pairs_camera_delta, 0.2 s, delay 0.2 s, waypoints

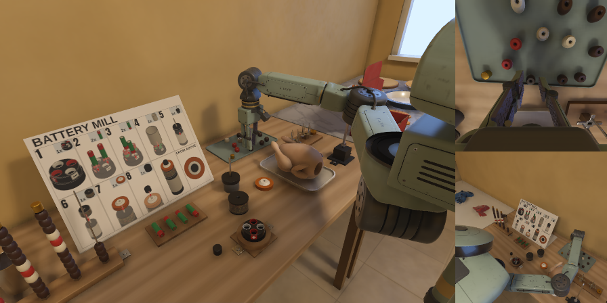R 90 -36 988, 5 86 50, 75 -37 55, 28. Base. Camera 510, -5 -86 -50

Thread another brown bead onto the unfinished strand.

position x=+1 y=+10 z=+6 | base forward=+0 left=+0 turn_left=+0.0
